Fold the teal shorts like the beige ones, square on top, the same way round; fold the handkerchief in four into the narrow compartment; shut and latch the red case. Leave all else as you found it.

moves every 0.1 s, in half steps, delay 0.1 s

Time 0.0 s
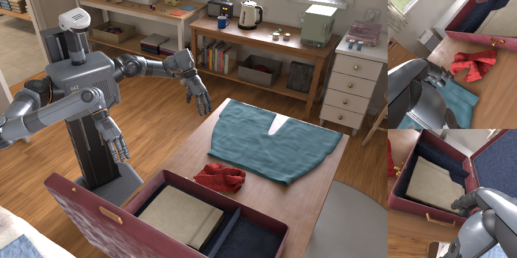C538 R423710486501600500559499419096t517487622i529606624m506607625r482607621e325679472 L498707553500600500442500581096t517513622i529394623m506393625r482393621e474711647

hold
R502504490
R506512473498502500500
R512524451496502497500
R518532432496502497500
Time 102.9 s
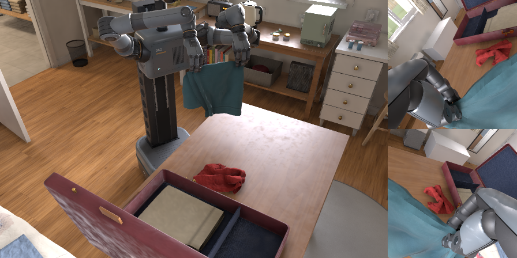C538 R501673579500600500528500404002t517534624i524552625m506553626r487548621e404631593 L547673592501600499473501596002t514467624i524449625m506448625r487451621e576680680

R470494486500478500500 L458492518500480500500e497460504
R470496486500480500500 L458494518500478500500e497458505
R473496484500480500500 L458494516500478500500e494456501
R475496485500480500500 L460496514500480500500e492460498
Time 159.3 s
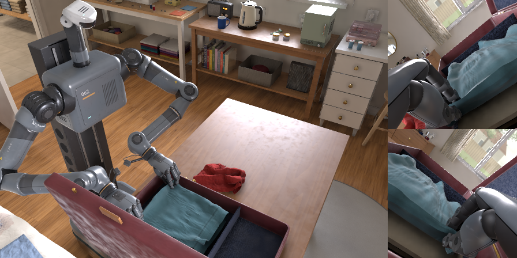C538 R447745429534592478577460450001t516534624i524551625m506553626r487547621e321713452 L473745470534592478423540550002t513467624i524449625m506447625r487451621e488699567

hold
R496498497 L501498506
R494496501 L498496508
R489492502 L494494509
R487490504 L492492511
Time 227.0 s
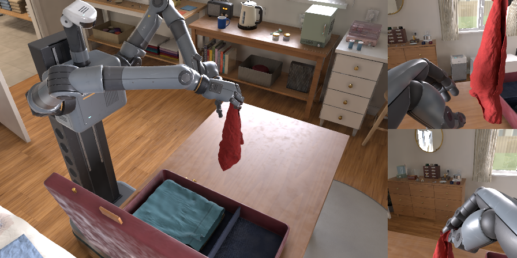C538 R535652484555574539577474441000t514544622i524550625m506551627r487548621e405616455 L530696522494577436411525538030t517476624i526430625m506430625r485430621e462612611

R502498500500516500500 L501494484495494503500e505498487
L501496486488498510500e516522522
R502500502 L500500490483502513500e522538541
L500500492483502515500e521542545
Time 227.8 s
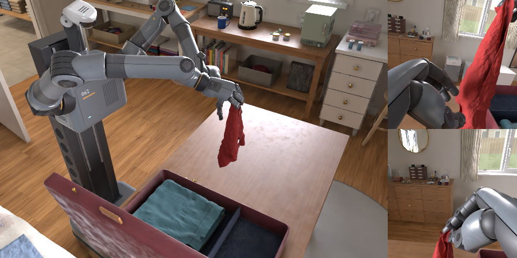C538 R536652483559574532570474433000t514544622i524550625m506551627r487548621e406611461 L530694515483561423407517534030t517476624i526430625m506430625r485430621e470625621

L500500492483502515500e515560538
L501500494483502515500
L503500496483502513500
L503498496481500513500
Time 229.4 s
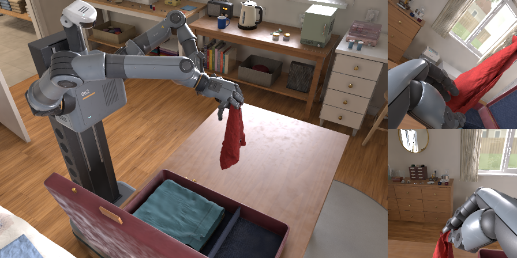C538 R536652483559574533570474433000t514544622i524550625m506551627r487548621e406611461 L529694511464521409407499536030t517476624i526430625m506430625r485430621e477635619

hold
hold
hold
hold
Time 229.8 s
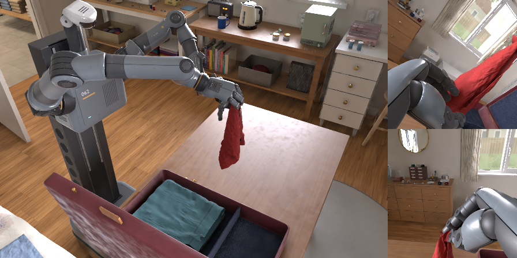C538 R536652483559574533570474433000t514544622i524550625m506551627r487548621e406611461 L529694511465521409407499536030t517476624i526430625m506430625r485430621e477635619

hold
hold
hold
L499500496e502492490
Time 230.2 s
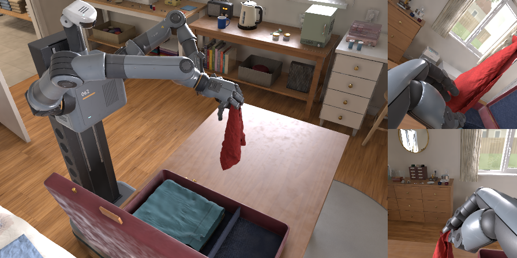C538 R536652483559574533570474433000t514544622i524550625m506551627r487548621e406611461 L529694511465521409407499536030t517476624i526430625m506430625r485430621e477635619

L497500493e504486482
L495502487e504486478
L493502484e504488478
L493502482
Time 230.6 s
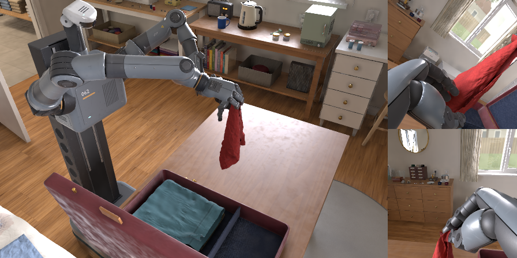C538 R536652483559574533570474433000t514544622i524550625m506551627r487548621e406611461 L528694509465521409407499536030t517476624i526430625m506430625r485430621e477632616

L495500483
L495502485
L495502485
L493502482
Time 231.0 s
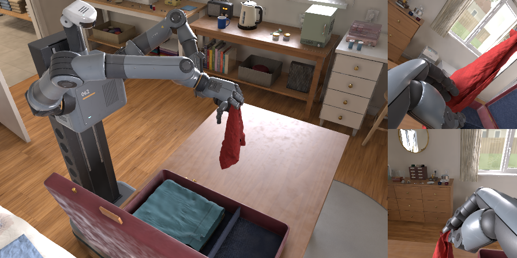C538 R536652483559574533570474433000t514544622i524550625m506551627r487548621e406611461 L527695505465521409407500536030t517476624i526430625m506430625r485430621e478631612

L493502484
L495502487
L498500491
L499500496
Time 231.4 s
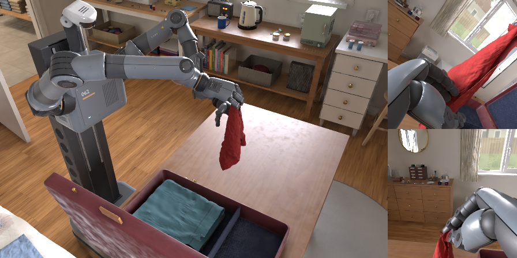C538 R536652483559574533570474433000t514544622i524550625m506551627r487548621e406611461 L526695502465521409407499536030t517476624i526430625m506430625r485430621e479630609

hold
hold
hold
hold
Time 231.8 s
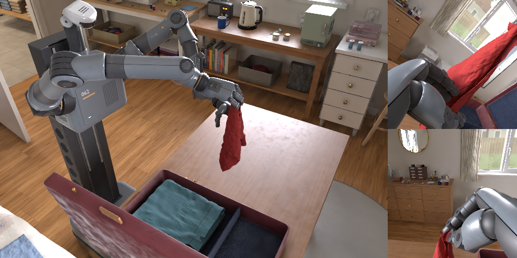C538 R536652483559574533570474433000t514544622i524550625m506551627r487548621e406611461 L526695502465521409407499536030t517476624i526430625m506430625r485430621e479630609

hold
hold
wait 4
L501500496
L502500490
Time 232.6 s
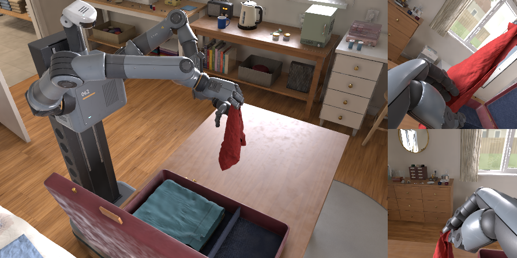C538 R536652483559574533570474433000t514544622i524550625m506551627r487548621e406611461 L526695502465521409407499536030t517476624i526430625m506430625r485430621e479630609

L500502488
L499504485
L496504487
L495502487
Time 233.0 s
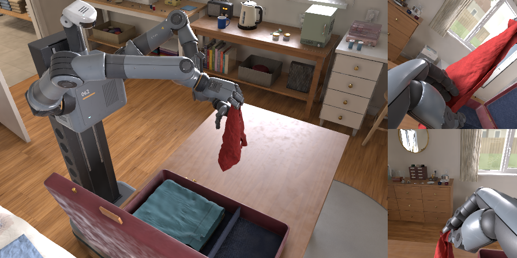C538 R536652483559574533570474433000t514544622i524550625m506551627r487548621e406611461 L526696499465521409407499536030t517476624i526430625m506430625r485430621e480630605

L493502486
L493502486
L493502486
L493504486
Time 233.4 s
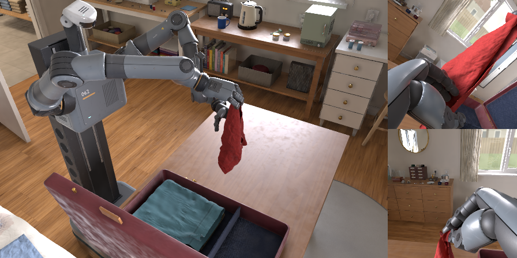C538 R536652483559574533570474433000t514544622i524550625m506551627r487548621e406611461 L524696496465521409407500536030t517476624i526430625m506430625r485430621e481629603

hold
L498500498
hold
hold
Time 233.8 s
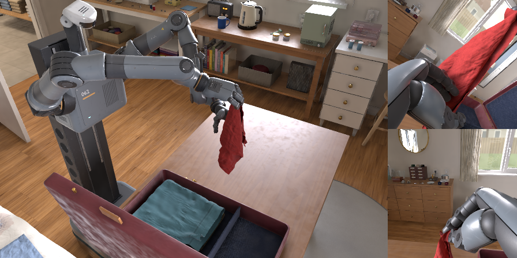C538 R536652483559574533570474433000t514544622i524550625m506551627r487548621e406611461 L524697495465521409407499536030t517476624i526430625m506430625r485430621e481629602

hold
hold
hold
hold
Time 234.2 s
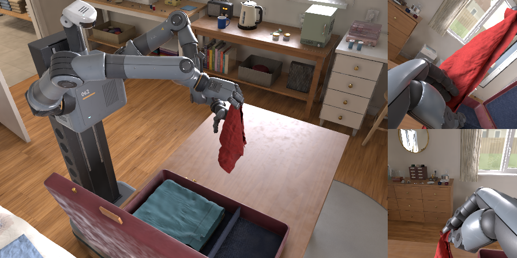C538 R536652483559574533570474433000t514544622i524550625m506551627r487548621e406611461 L524697495465521409407499536030t517476624i526430625m506430625r485430621e481629602

hold
hold
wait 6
L498500498t500497500i500502500m500503500r500503500
L497500495t500494500i500505500m500505500r500505500
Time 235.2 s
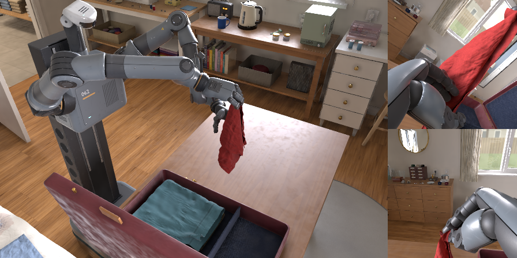C538 R536652483559574533570474433000t514544622i524550625m506551627r487548621e406611461 L524697495465521409407499536029t517476624i526431625m506430625r485430621e481629601

L497502493m500505500r500505500
L497502493t500498500i500501500m500501500r501506500
L498502491t500493498i500504499m500503499r501506500
L496502489t500498500i500502500m500502500r500501500
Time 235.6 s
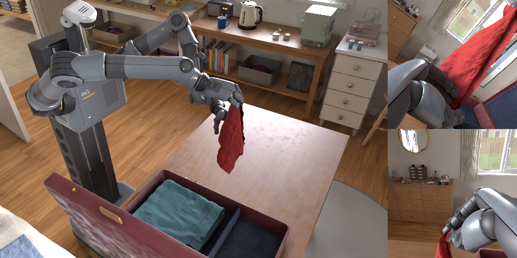C538 R536652483559574533570474433000t514544622i524550625m506551627r487548621e406611461 L523697493465521409407499536018t517470624i525435624m506435625r486438621e481629600

L496502489t500496499i500502500m500502500r500503500
L498502489t501492498i500504499m500502499
L499500494t500502500i500501500m500501500r500498500
Li500499500
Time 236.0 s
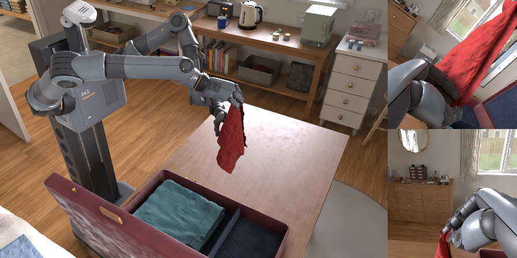C538 R536652483559574533570474433000t514544622i524550625m506551627r487548621e406611461 L523698491465521409407499536009t517464622i525439624m506438624r486440621e482629598

L498498500i500498501m500499501
hold
hold
hold
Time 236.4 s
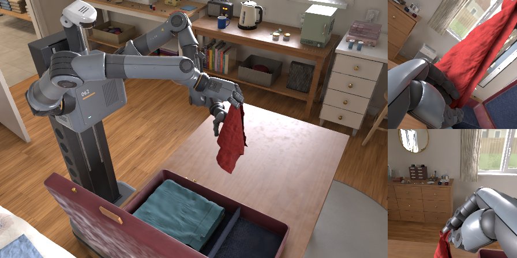C538 R536652483559574533570474433000t514544622i524550625m506551627r487548621e406611461 L522698491465521409407499536016t517469623i525437625m506437625r486436621e482629598

hold
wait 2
L498500502t500503501i500497500m500497500r500497500
L495500503t500509500i501491500m500491500r499491500
R498500500500502500500 L493500503t500510500i501490500m500490500r499490500
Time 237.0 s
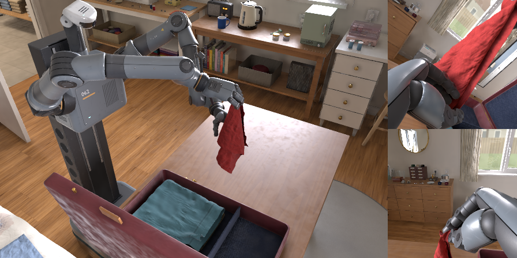C538 R536652483559574533570474433000t514544622i524550625m506551627r487548621e406611461 L522698491465521409407499536020t517471624i525435625m506435625r486435621e482629598

R498500500500506500500 L494500501
R498500500500510500500 L493500503t500504500
R498498498500512500500 L493498503
R496500497500516502500 L493500503
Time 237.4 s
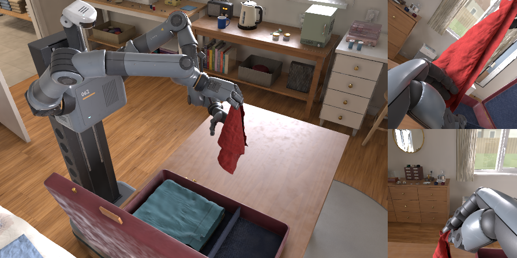C538 R536652483560574530566474430000t514544622i524550625m506551627r487548621e406609463 L521698492465521409407500536037t517480624i526427625m506426625r485426621e481629599

R495500495500522502500 L493500503
R493500494500526500500
R493500496500526500500
R493500496500528500500 L500500500
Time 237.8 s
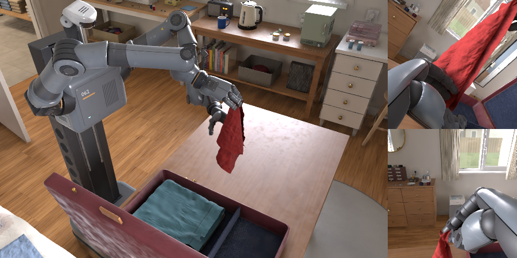C538 R535652481564574520554475420000t514544622i524550625m506551627r487548621e406606471 L520697492465521409407499536038t517480624i526426625m506426625r485426621e481628599

R493500494498530500500
R491500494498530502500
R491500496500530502500
R493502496500530502500e512502541
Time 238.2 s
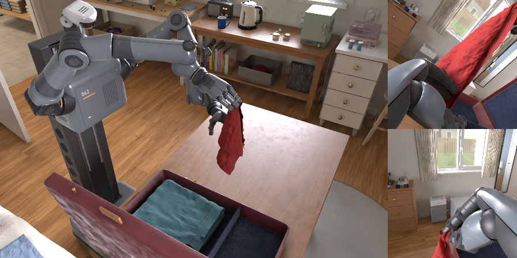C538 R533652479567574503533474409000t514544622i524550625m506551627r487548621e408604481 L520698492465521409407499536038t517480624i526426625m506426625r485426621e481628599

R493500496500528500500
R492500498500524500500
R492500498500522502500
R495500497500518500500e513514507
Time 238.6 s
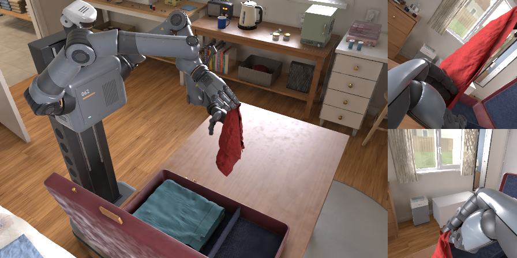C538 R532652478566574491515474405000t514544622i524550625m506551627r487548621e411605488 L520698492465521409407499536038t517480624i526426625m506426625r485426621e481628599

R494502499500514500500
R496500497500510500500e511510498
R498500500500508500500e509508496
hold
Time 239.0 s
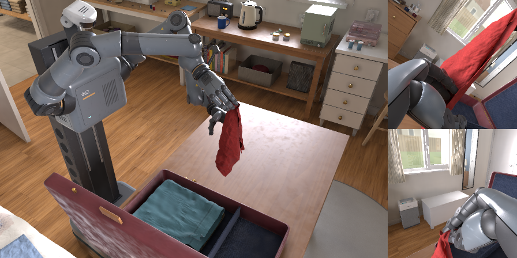C538 R531652478565574485507474404000t514544622i524550625m506551627r487548621e413608487 L520698492465521409407499536038t517480624i526426625m506426625r485426621e481628599

hold
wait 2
L501500496t500497500i500503500m500502500r500502500
L501500494t500494500i499506500m500506500r500506500e504506501
Le504508503
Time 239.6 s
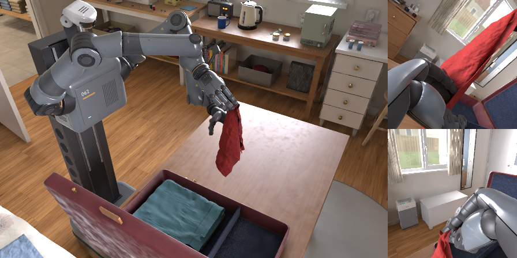C538 R531652478565574485507474404000t514544622i524550625m506551627r487548621e413608487 L520698491465521409407500536035t517479624i526428625m506427625r485427621e481629599

Lt500495500i499506500m500506500r501506500
L500500500t500496500i499506500m500506500r501506500
Lt500496500i499506500m500506500r501506500
Lt500496500i499506500m500506500r501506500
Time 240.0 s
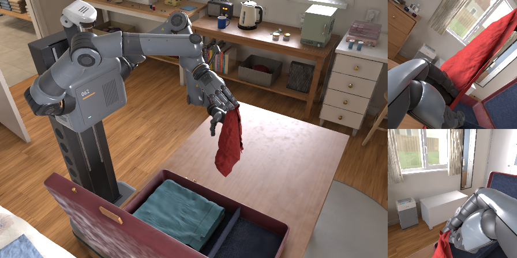C538 R531652478565574485507474404000t514544622i524550625m506551627r487548621e413608487 L520698491465521409407500536021t517473624i525436625m506435625r486435621e482629599

Lt500496500i499506500m500506500r501506500
Lt500495500i499507500m500506500r501506500
Lt500495500i499507500m500506500r501506499
L498500500t500495500i499507499m500506499r501506499
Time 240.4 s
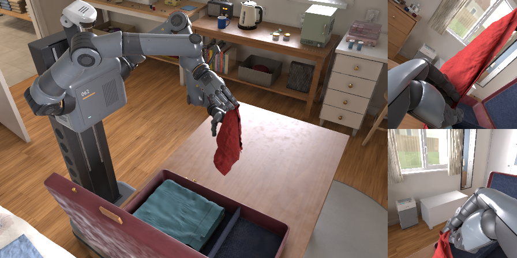C538 R531652478565574485507474404000t514544622i524550625m506551627r487548621e413608487 L520698491465521409407499536008t517468624i524444625m506443625r487443621e482629599

Lt500495500i499507499m500506500r501506500
Lt500495500i500506499m500506500
Lt500494500m500505500r500505500
Lt500493499
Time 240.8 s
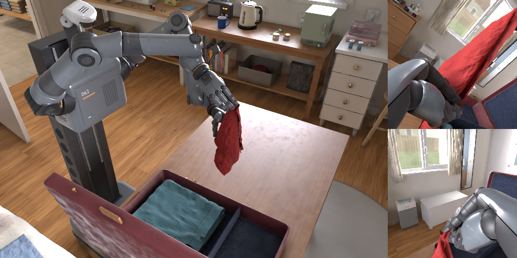C538 R531652478565574485507474404000t514544622i524550625m506551627r487548621e413608487 L520698491465521409407499536000t517464624i524449625m506449625r487449621e482629599

Lt501491497i500505498m500503498
Lt503478492i499513495m500507497
Lt505466485i498519491m500510495
Lt506463482i498521490m500510495
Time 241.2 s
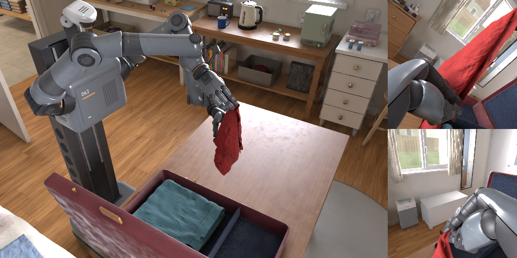C538 R531652478565574485507474404000t514544622i524550625m506551627r487548621e413608487 L520698491465521409407499536000t515463624i524451624m506453624r487452621e482629599

Lt507466483m500510494
hold
hold
hold
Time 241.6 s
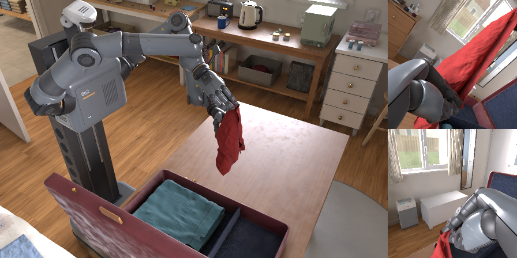C538 R531652478565574485507474404000t514544622i524550625m506551627r487548621e413608487 L520698491465521409407499536000t513457623i523453624m506451626r487452621e482629599

hold
hold
hold
hold
